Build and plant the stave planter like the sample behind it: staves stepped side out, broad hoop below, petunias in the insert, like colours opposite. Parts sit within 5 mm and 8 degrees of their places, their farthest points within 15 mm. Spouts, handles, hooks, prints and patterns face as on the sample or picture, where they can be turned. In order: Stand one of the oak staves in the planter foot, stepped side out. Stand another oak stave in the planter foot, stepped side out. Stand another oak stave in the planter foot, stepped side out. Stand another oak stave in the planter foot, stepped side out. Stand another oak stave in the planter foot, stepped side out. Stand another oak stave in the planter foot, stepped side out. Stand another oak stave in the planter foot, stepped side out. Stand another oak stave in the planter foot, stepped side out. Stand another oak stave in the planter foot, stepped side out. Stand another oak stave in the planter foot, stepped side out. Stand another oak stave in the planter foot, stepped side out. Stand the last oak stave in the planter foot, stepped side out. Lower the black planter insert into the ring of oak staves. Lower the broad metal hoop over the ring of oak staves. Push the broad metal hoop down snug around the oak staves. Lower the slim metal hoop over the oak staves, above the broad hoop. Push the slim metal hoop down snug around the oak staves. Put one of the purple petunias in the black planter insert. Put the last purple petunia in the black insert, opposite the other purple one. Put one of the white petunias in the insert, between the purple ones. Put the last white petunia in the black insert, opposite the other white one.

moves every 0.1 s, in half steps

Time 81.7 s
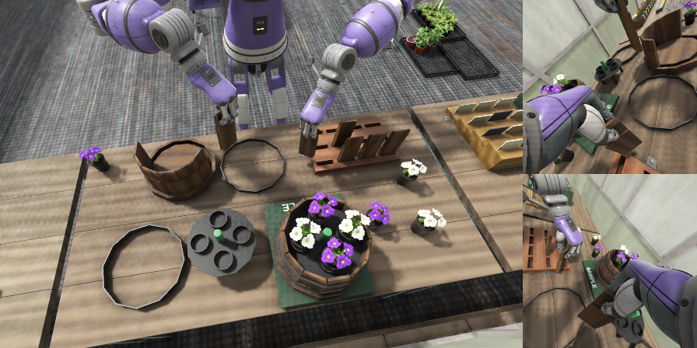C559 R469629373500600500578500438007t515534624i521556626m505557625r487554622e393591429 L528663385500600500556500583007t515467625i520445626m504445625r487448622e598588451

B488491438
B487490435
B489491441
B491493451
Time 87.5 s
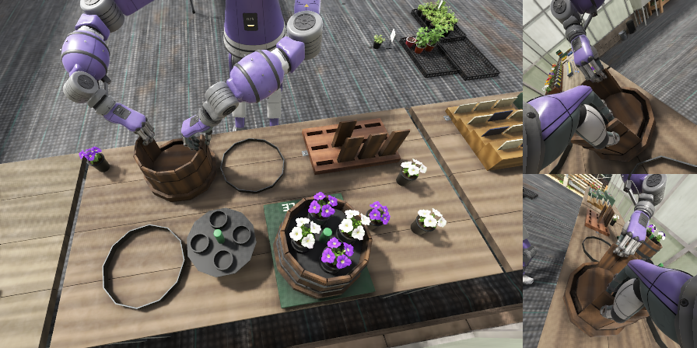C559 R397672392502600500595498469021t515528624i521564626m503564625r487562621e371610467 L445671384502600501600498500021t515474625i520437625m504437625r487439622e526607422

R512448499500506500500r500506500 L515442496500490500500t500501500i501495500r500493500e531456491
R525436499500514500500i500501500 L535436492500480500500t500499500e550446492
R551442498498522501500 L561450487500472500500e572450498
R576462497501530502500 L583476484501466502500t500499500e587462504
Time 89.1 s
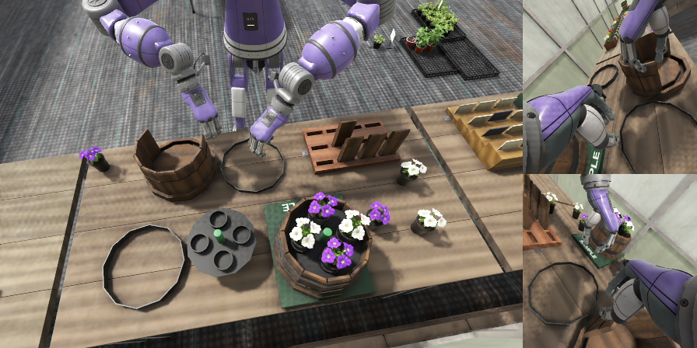C559 R456661388501600499552499415027t515526625i521568625m503568625r487568621e382604452 L496663372500600501576499565026t515474625i521432625m504433625r487433622e570590430

hold
hold
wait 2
B500502505
B500507517
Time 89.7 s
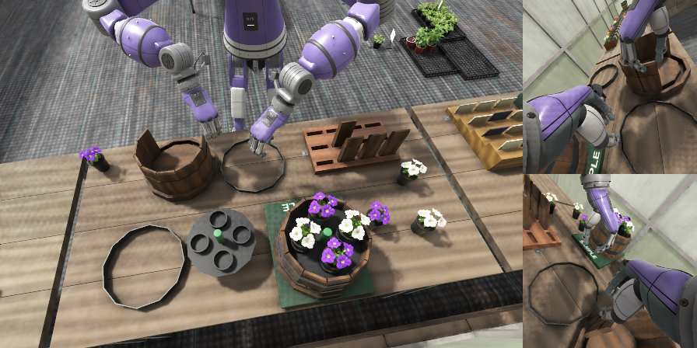C559 R457661388501600499553499415027t515526625i521568625m503568625r487568621e382604451 L497663372500600501576499565026t515474625i521432625m504433625r487433622e571590430

B499515534
B498521550
B497525560
B497527563
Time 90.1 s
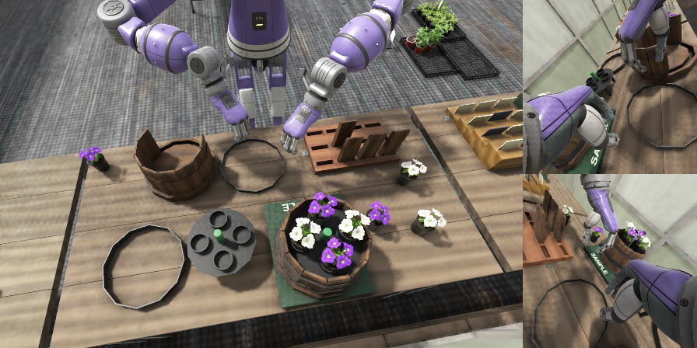C559 R482661385501600500564499423027t515526625i521568625m503568625r487568621e399604438 L524663375500600501566499575026t515474625i521432625m504433625r487433622e589590443

B498526560
B498521550
B499515536
B499507518
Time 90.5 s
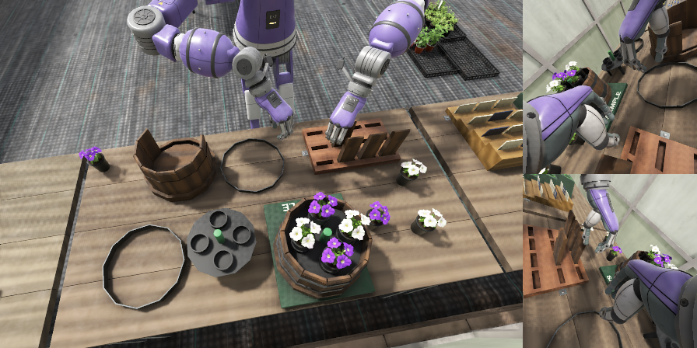C559 R511661386500600500575499434027t515526625i521568625m503568625r487568621e421604426 L554663383499600501554499584026t515474625i521432625m504433625r487433622e608590460

hold
hold
hold
hold
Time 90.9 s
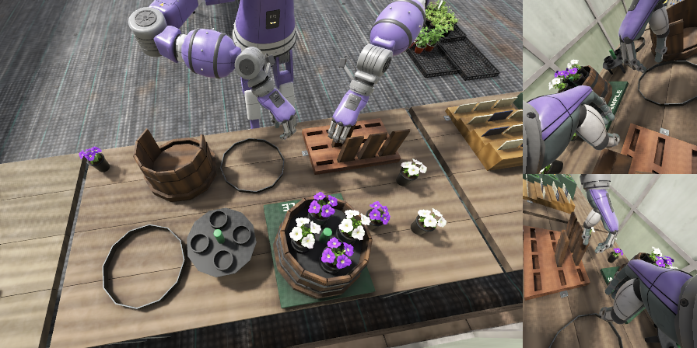C559 R511661387501600500575499434027t515526625i521568625m503568625r487568621e421604426 L554663384500600501554499584026t515474625i521432625m504433625r487433622e608590461

hold
R500500500
hold
hold
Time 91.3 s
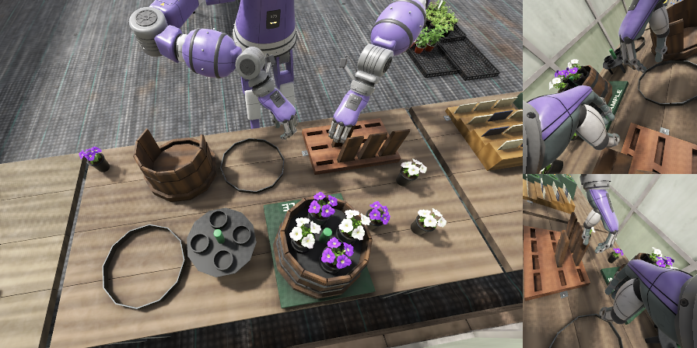C559 R512661387501600500576499434027t515526625i521568625m503568625r487568621e422604426 L554663384500600501553499584026t515474625i521432625m504433625r487433622e608590461

hold
R524500505500508500500 L521498502500492500500
R551498512500518500500 L545496504500484500500
R581496520500526500500 L573492508500474500500
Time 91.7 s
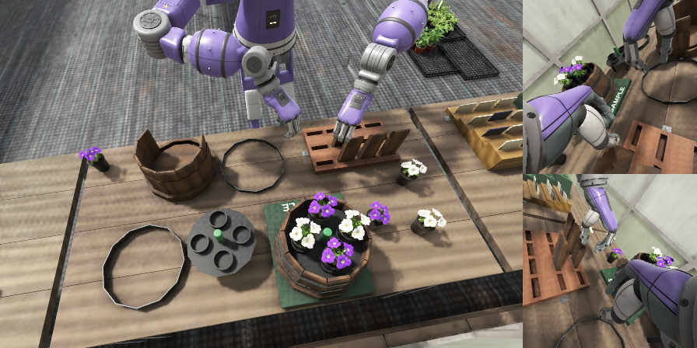C559 R517661388501600500571499430027t515526625i521568625m503568625r487568621e426605424 L559663384499600501548499588026t515474625i521432625m504433625r487433622e610589463

R599492525500532500500 L590488509500468500500
R606488528500534500500e614506469 L598484509500464500500e534484544
R605488526500532500500e622500475 L601482510500464500500e530484545
R605488526498532501500e627500486 L603482510499464498500e530488545
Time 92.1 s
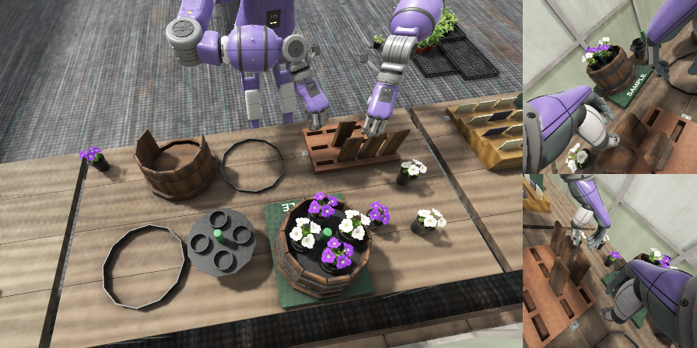C559 R539658393501600500552500415027t515526625i521568625m503568625r487568621e449607417 L579659386499600501524500597026t515474625i521432625m504433625r487433622e617586472

R606492528500534500500e633504499 L603488510499464498500e524496541
R602502527500534500500e629506513 L594500508499466498500e518500532
R599514525500534500500e630512525 L588514508499466498500e514506525
R583534522500532500500e611520532 L569534507500468500500e508514512
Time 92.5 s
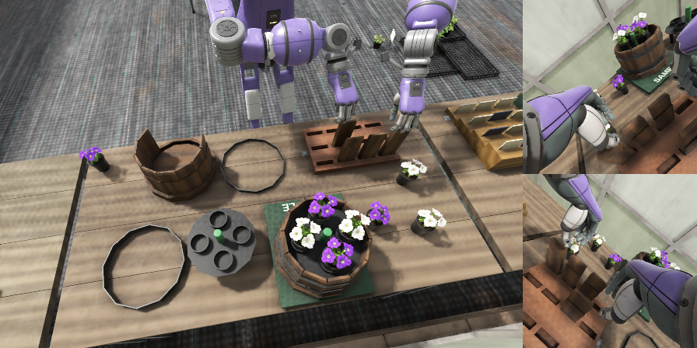C559 R561659399500600500529500404027t515526625i521568625m503568625r487568621e478609419 L600659388500600500498500600026t515474625i521432625m504433625r487433622e622587480

R565546516498528501500 L552546506500472500500
R534554509498518501500 L526552503
R511556503t500504500i500497500m501497500r500497500 L508552500499496498500t500496500i500502500m500503500r500503500
R500548500t500506500i500495500m501495500r500495500 L498544499t500494500i500504500m500505500r500505500
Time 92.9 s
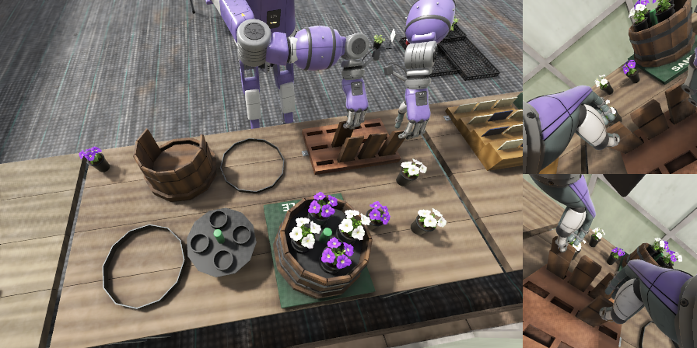C559 R570670401499600500515500401025t515527625i521567625m504567625r487567621e491615425 L608670389500600500486500599025t515473625i521433625m504433626r487433622e622592479

R500534500i500495500m500495500r500495500 L498532499i500504500m500505500r500506500
R500518500t500505500i500495500m500495500r500495500 L500516500t500495500i500505500m500506500r500506500
Rt500505500i500495500m500495500r500495500 L501506502t500495500i500505500m500505500r500506500
Rt500505500i500494500m500495500r500495500 Lt500495500i500505500m500506500r500506500
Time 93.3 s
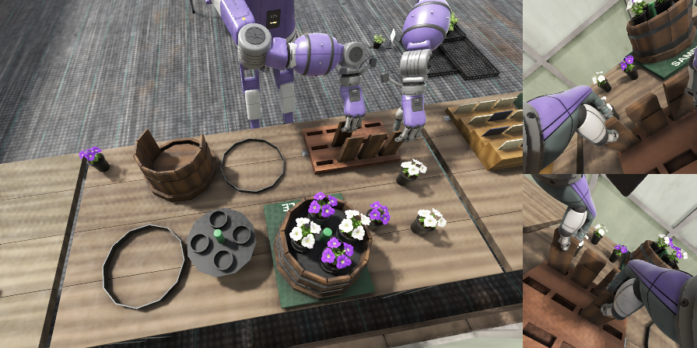C559 R570675401500600499515499401012t515534625i521561626m504561625r487561622e491617426 L607674388500600500486500599012t515467625i521439625m504440626r487441622e621594478

Rt500505500i500494500m500495500r500495500 Lt500495500i500505500m500506500r500506500
Rt500502499i500498499m500499499r500494500 Lt500500499i500505500m500501499r500501500
Rt500509497i500496498m500499499 Li500505500
Rt501516494i499493497m500498498r500498499 Lt501490497i500503499m500503499r501503499
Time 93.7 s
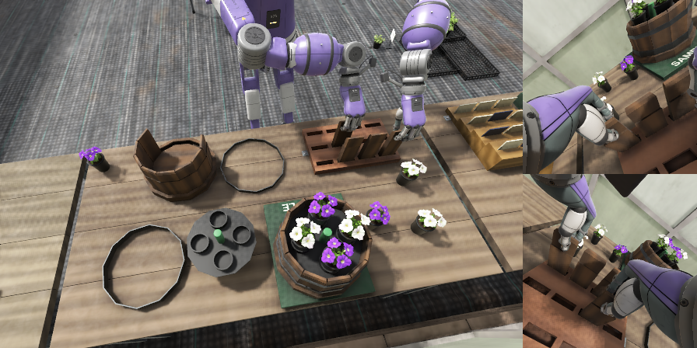C559 R570675401500600500515500401009t515534625i521558625m504558625r487556622e491617426 L607674389500600500486500599010t515468625i521443626m504443625r487444622e621594478

Rt502520493i499491497m500496499r501496499 Lt502482495i499505497m500506498r501503499
R500490500t502518493m500496498r501496498 L500488500t502478493i499508496m500507498
R500470500 L500466500r500504498
R491448496500498500500e485470484 L499440490e501470504
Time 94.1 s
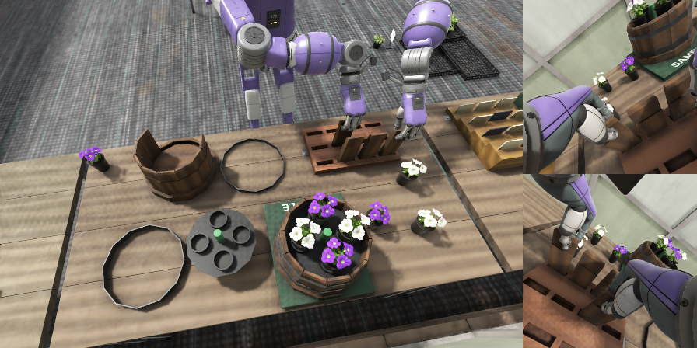C559 R570672401500600500515500401007t515536624i521558625m504558625r487557622e490616425 L607672388500600500486500599007t515465625i521443625m504443626r487444622e622593479

R471436492500492500500e461462474 L501422475500502500500m501507497e494462493
R443442483502486499500t500517494i500490496r500498499e432468468 L497414461500506500500i499510496r501502499e487464483
R417458474502484499500e405478467 L487410448500510500500
R402478470500482500500e390486472 L465418445500512500500
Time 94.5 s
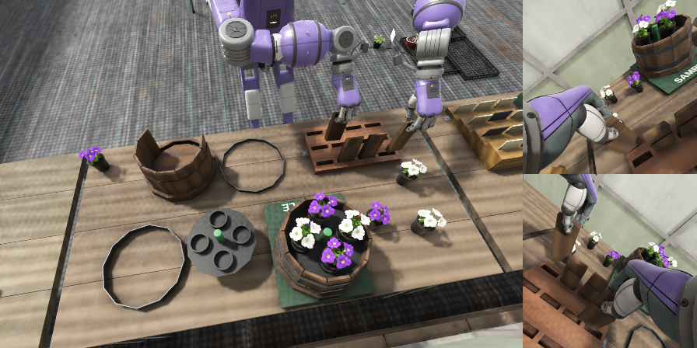C559 R559660397500600500524500403007t516536624i521559625m504558625r487556622e476610419 L607654381500600500490500599007t516464625i520442625m504444626r488446621e619585476

R400490471500484500500e386492481 L437434454500516500500t500481493r500501500
R400498473502484501500e390494493 L415454464500516500500
R400502471501484502500e390494501 L400470473500516500500
R400504471500484500500e391492511 L394484481500518500500
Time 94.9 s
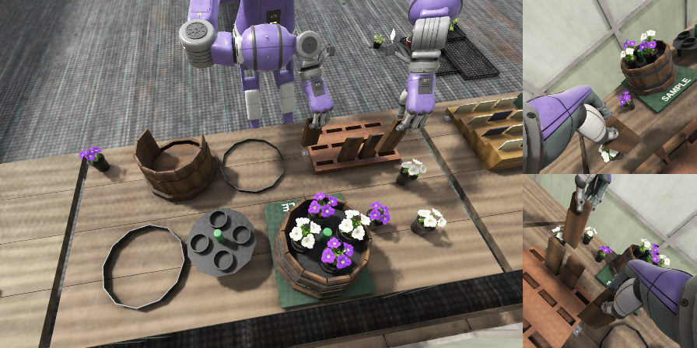C559 R537659391500600499536499407007t516536624i521559625m504558625r487556622e452608417 L589642372500600500502500600007t516464625i520442625m504444626r488446622e612580467

R397506469502484499500e391492519 L388498489500520500500
R402502472500484500500e400490527 L393508496500522500500
R405502474501484502500e407490531 L395524505500524500500t499482493m500507496
R418498476500486500500e423488529 L398536515500526500500
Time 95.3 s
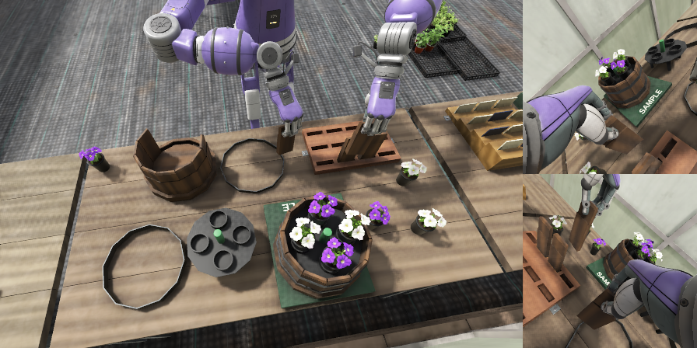C559 R515660385500600500548500412007t516536624i521559625m504558625r487556622e429606423 L565644371500600500519500598007t516464625i520442625m504444626r488446622e605580459

R446498485500492500500e450490521 L407548525500524500500
R470498490500496500500 L417558530499522502500
Rt499516494i499489496m500497499r501497499 L427562534499518502500
L439558532500514500500
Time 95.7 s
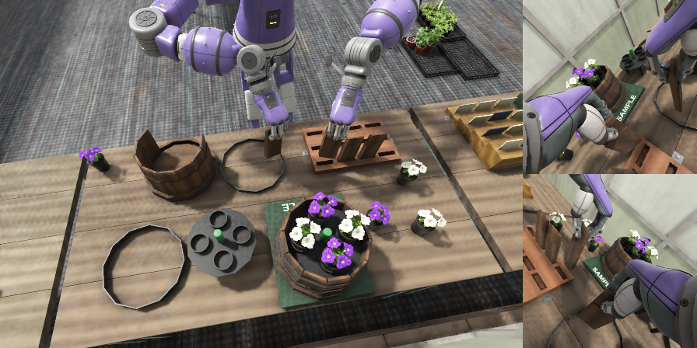C559 R507660383500600499551499414007t516536624i521559625m504558625r487556622e421605426 L546657378500600500535500594007t516464624i520442625m504444625r488446622e601585455

R500500500 L455540524500510500500
L475522514
L492508507500502500500
Lt498482494m501508497
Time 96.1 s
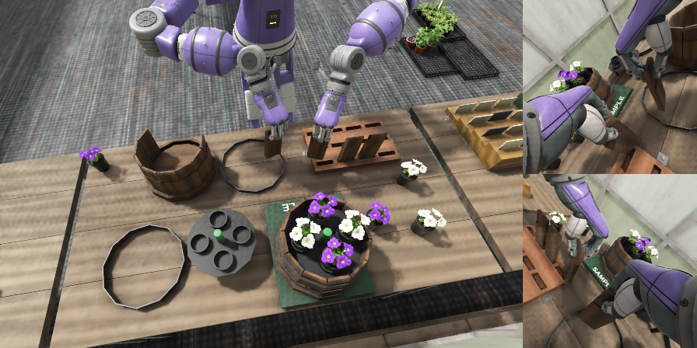C559 R507660383500600500551499414007t516536624i521559625m504558625r488556622e421605426 L540662381500600500539500592007t516464624i520442625m504444625r488446622e599587453

L502500499
hold
hold
hold
R501502502
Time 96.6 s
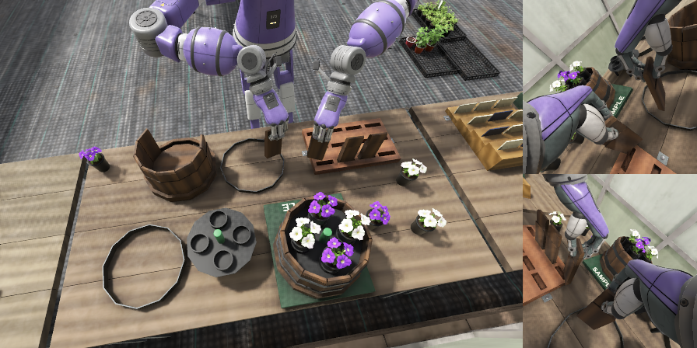C559 R507660383500600500551500414007t516536624i521559625m504558625r488556622e422605426 L540662381500600500539500592007t515465625i520442625m504444626r488445622e599588453

Rt498516494m501497499
R498500501
hold
hold
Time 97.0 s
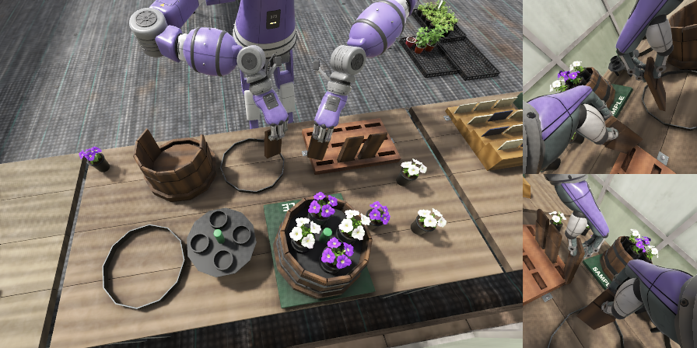C559 R507660383500600500551500414007t516536624i521559625m504558625r488556622e421605426 L540662381500600500539500592007t515465625i520442625m504444626r488445622e599588453

B500500499
B496497490
B490492474
Li501510497m500508496r500501500 B484486457
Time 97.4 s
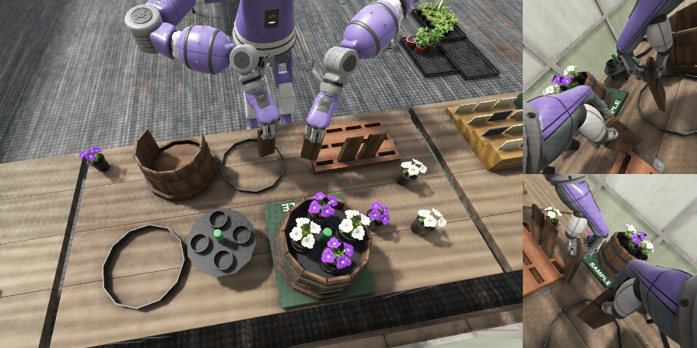C559 R498660385500600500547500412007t516536624i521559625m504558625r488556622e417605430 L531663381499600500544500590007t515465625i520442625m504444626r488445622e595588452

R493498504500500500500 L493496504500500500500 B479482444
B477481438
B477481438
Li499508497m501509495r500502499 B479483444
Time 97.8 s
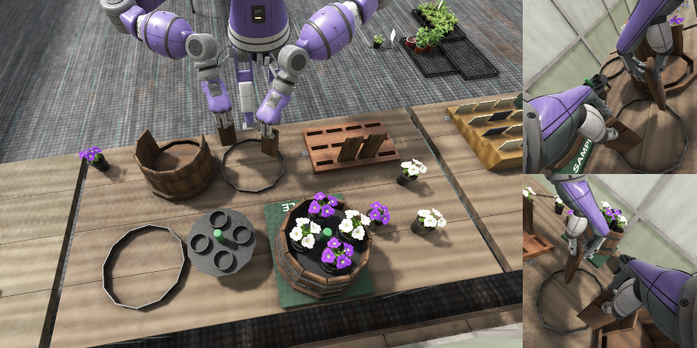C559 R463660397500600500530500404007t516536624i521559625m504558625r488556622e393605455 L495662387500600500560500580007t515465625i522443625m504444626r487445622e573588444

B483487455
B489492470
hold
hold
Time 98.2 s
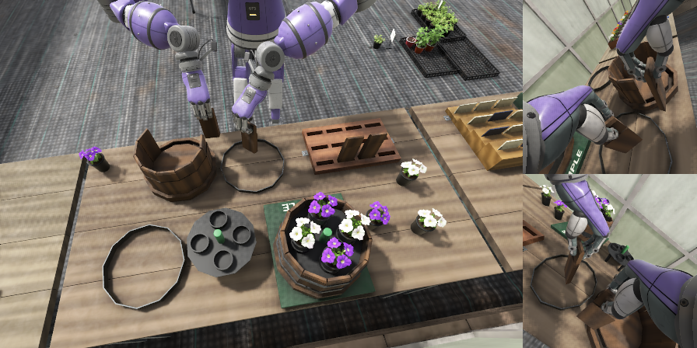C559 R451660404500600500523500403007t516536624i521559625m504558625r488556622e383605471 L482662392500600500565500576007t515465625i522442625m504444625r487445622e561587442

hold
hold
hold
hold
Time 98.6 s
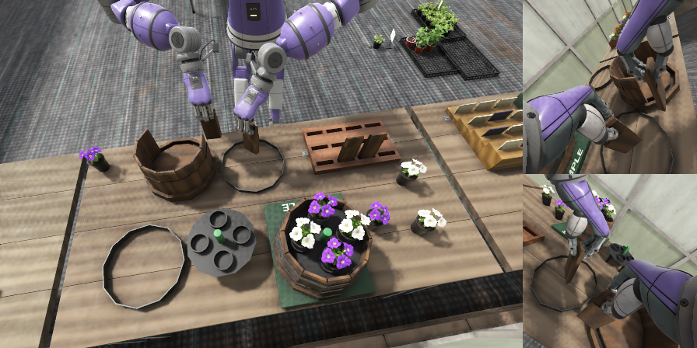C559 R452660403500600500523500403007t516536624i521559625m504558625r488556622e384605470 L483662391500600500565500576007t515465625i522442625m504444625r487445622e562588442

hold
R498500499 L498500499
R479500500500494500500 L480498504500504500500
R455500503498486501500 L460498507500510500500
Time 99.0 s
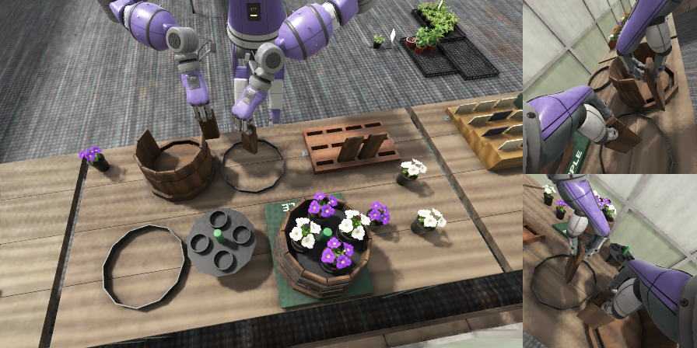C559 R449660403500600500526500403007t516536624i521559625m504558625r488556622e383605471 L481662391499600500567500574007t515465625i522442625m504444625r487445622e561588441

R428500502498478499500 L432496511499516498500
R409498503498472499500t498515495r500496498 L414492513499518498500
R399496502498470499500 L404488515499520498500e425498486
R399494502498470499500 L404490515499520498500e424498489
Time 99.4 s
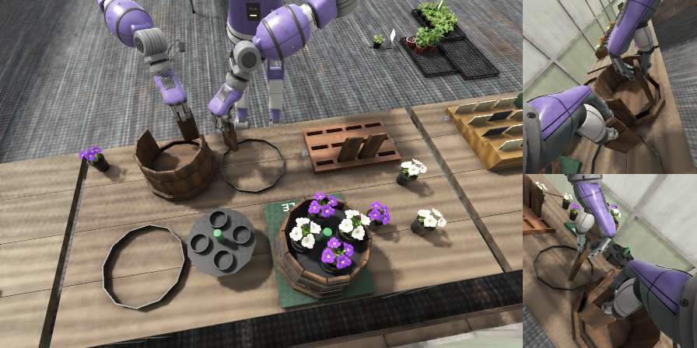C559 R429660404501600498545498411007t515536624i521558625m504557625r487555621e373602483 L462661394501600500577499564007t515465625i522442625m504444625r487445622e548588438

R402500501498472501500 L408492514498520501500e425506493
R411508503498472501500 L417502514500518500500e432516497
R425516501498474499500 L428510511498516501500e437522499
R440528503500476500500 L443524510499516498500e448528501
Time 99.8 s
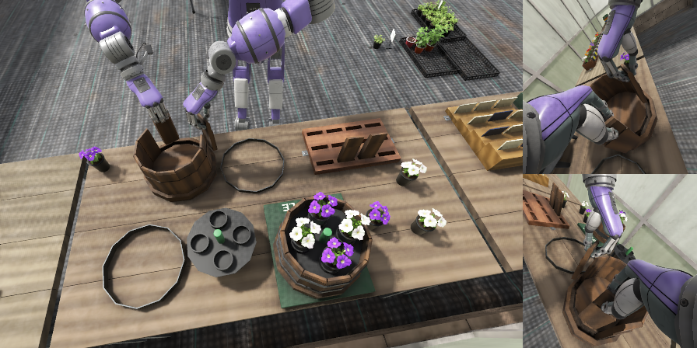C559 R411662404502600497561496421007t515536624i521558625m504557625r487555621e369602491 L445662397502600500585499553007t515465625i522442625m504444625r487445622e532591438

R459524502498482501500 L462520505498512501500e463524502
R471520500498486501500 L474518503498508501500e474520503
R485510500 L488508501500504500500e486510502
hold
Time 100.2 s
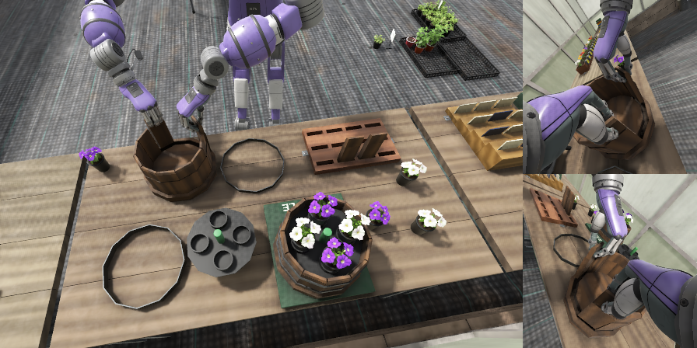C559 R406666404502600496568496426007t515536624i521558625m504557625r487555621e369604492 L440665398502600500587498549007t515465625i522442625m504444625r487445622e526596438

hold
L500498500498500501500
hold
hold
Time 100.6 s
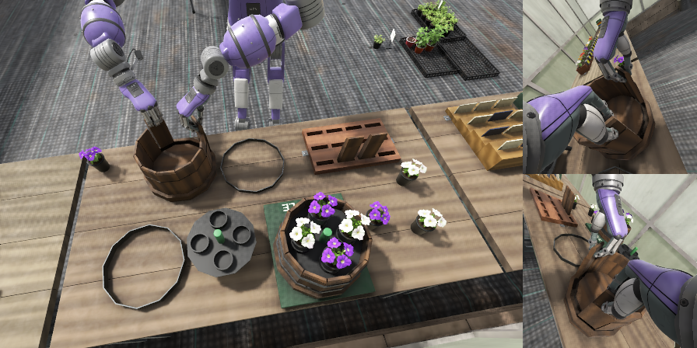C559 R406666404502600496568496426007t515536624i521558625m504557625r487555621e369604492 L440665398502600499587499549007t515465625i522442625m504444625r487445622e526595438

R500504492502500501500 L498506492
R499512484 L496514487
R500520487502502501500 L497520490
R499526496 L499524496
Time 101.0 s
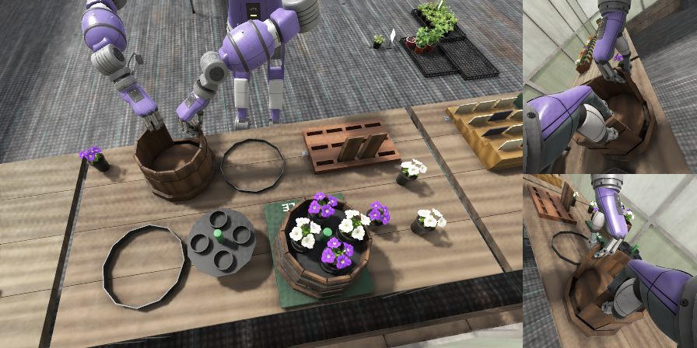C559 R406669402501600498567498426007t515536624i521558625m504557625r487555621e371605489 L439669396502600499587499549007t515465625i522442625m504444625r487445622e525598438

R500530500500500500500 L498530501
R500530500 L498532501
R500520500 L500520500
Lt498482494i499509497m501510495r500501500
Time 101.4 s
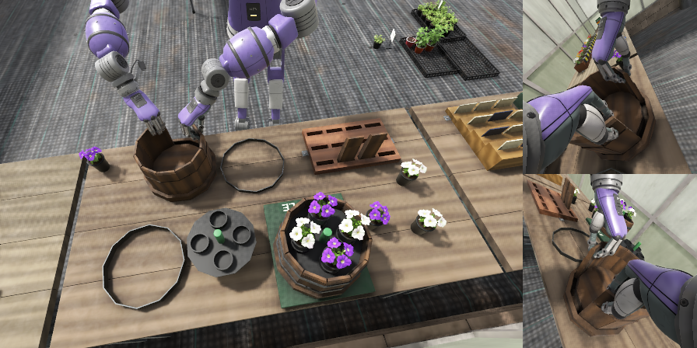C559 R406674402502600498567497426007t515536624i521558625m504557625r487555621e371607488 L439674396502600499587499549007t515465625i522442625m504444625r487445622e523602439

L502502499
hold
R500504500t499513496i500492498m500499500r501498499 Lt499486496i500506498m500507496
R500502500t500504499i500497499r500499500 Lt499495499i500502499m500502499r500501500
R501500502t500499500i500501500m500501500r500501500 L500500500t500501500i500499500m500499500r500499500
Rt500499500i500501500r500501500 L500498500i500498500m500499500r500498500
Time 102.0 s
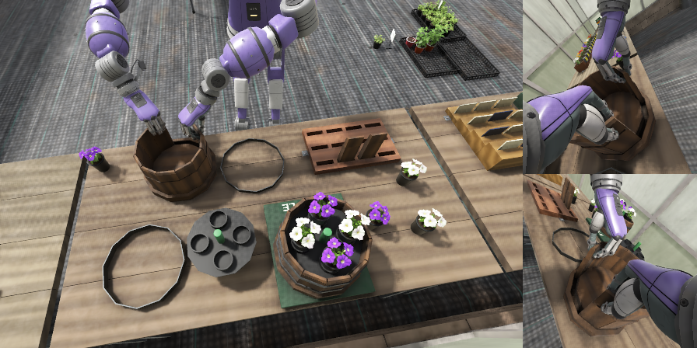C559 R406674402501600498567497426009t515534625i521559626m504558625r487556622e371607488 L439674396502600499587499549009t515467625i521442625m505444625r487445622e523602439

Rt500498500i500502500m500502500r500502500 Lt500501500i500498500m500498500r500497500
R500498500t500498500i500502500m500503500r500503500 L499496498t500502500i500498500m500498500r500497500
R500492500t500494500i500506500m500506500r500507500 L500492500t500505499i500495500m500494500r500493500
R500480500t500493500i500506500m500507500r500510500 L500482500t500507499i500492500m500491500r500490499
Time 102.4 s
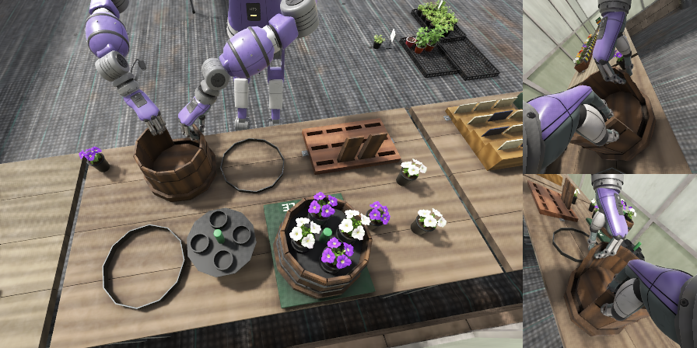C559 R406673402502600498567497426016t515531625i521562626m504561625r487560621e371607489 L439673396502600499587499549015t515469625i522439625m505440625r487441622e524602439

R502466499t500495500i500505500 L502470499t500505499i500494500m499492500r500491500
R513444496500506500500m500503500 L509448495502496499500e513460496
R530432495500512500500e496468499 L524434491502490499500e524448495
R560442491500520500500e502470487 L552440479500482500500e546452495
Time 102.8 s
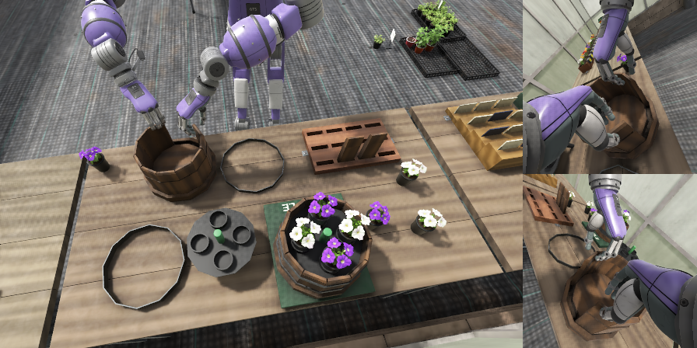C559 R409662401501600498564497423026t515527625i521567626m504567625r487567621e370602489 L442662395502600499586499552026t515474624i522433625m504433625r487432622e527594438

R586466487502524499500e512482471 L576462469500478500500e562464497
R602490485502526499500e523494456 L591486463500476500500e566478499
R603500482500526500500e531498449 L593496461501476502500e565486502
R601508483500524500500 L591506463502478501500e560494505
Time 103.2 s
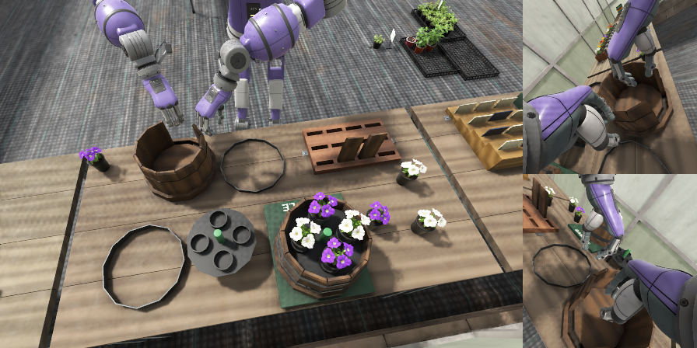C559 R429658398501600498548498413026t515526625i521567626m504567625r487568621e375600481 L460657387501600499575499566026t515474624i522433625m504433625r487432622e541588438

R602512485500524500500 L591510463500478500500
R600510486500524500500 L589508464500476500500
R594510485502524499500 L584508467500478500500
R568502489500518500500 L560502476500484500500
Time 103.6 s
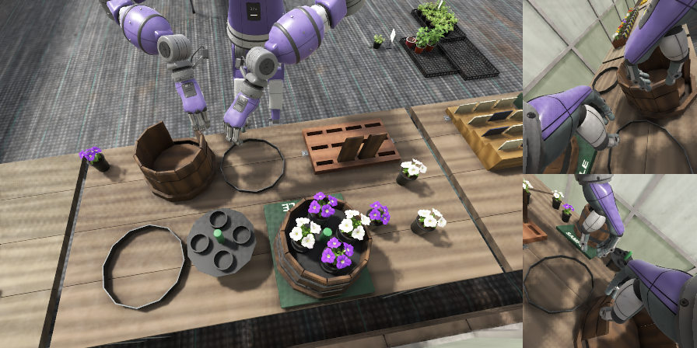C559 R450660395500600499532499405026t515526625i521567626m504567625r487568621e386603468 L479659380501600500563500578026t515474624i522433625m504433625r487432622e553588439

R544502493500512500500 L539500483500490500500
R518502497 L516498491
R504500499499502498500 L506500498499498498500
L500500500
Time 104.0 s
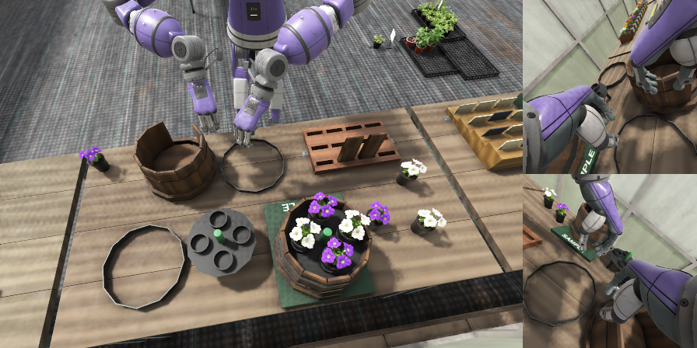C559 R456661394500600499527499404026t515526625i521567626m504567625r487568621e390604464 L485659377501600500559499581026t515474624i522433625m504433625r487432622e556588440

R500500500500500500500 L498500501
B501501501
B504504509
R500500500 B509509525
